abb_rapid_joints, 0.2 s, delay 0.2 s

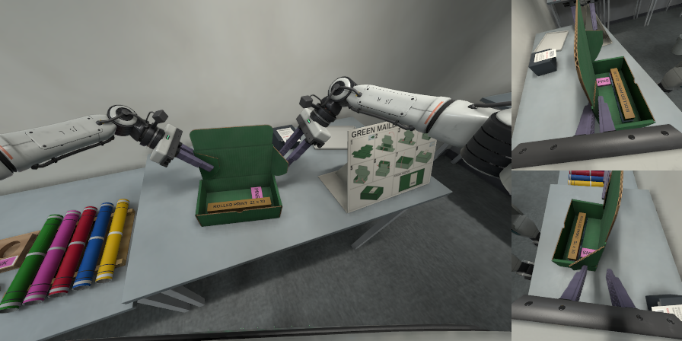R joints 89 30 -97 61 -58 71 -72, 583 -117 160, -4 51 -86, 100 10 1, 46. L joints 83 45 -96 73 -47 59 -75, 560 143 155, 5 -71 -70, -100 -7 0, 9. Torso joints 383. Base. Camera 148 -3 572, 68 -2 -74, -3 -100 0
T_ROB_R: MoveAbsJ [88.8,30.3,-97.3,60.5,-57.7,71.0,-72.3], vmax, fine, tool0;
T_ROB_R: g_MoveTo 46.0;
T_ROB_L: MoveAbsJ [83.2,45.2,-96.0,73.0,-46.9,59.4,-74.9], vmax, fine, tool0;
T_ROB_L: g_MoveTo 9.0;
Set_torso [383.4];
Set_base [0.0,0.0,0.0];

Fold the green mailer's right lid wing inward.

T_ROB_R: MoveAbsJ [82.5,26.8,-91.6,56.4,-51.6,68.2,-76.6], vmax, fine, tool0;
T_ROB_R: g_MoveTo 45.9;
T_ROB_L: MoveAbsJ [83.2,45.2,-96.3,73.2,-47.4,58.6,-74.4], vmax, fine, tool0;
T_ROB_L: g_MoveTo 0.0;
Set_base [0.1,0.1,0.0];
